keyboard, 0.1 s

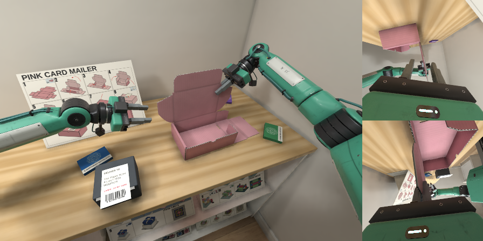R 152 305 555, -75 60 -29, 37 0 -93, 3. L -128 330 431, 82 36 45, -32 -37 87, 45. Base. Camera 488, 0 64 77, 100 0 0

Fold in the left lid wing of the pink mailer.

R> x3 L> a3 r1 w7 k1 q1 l4
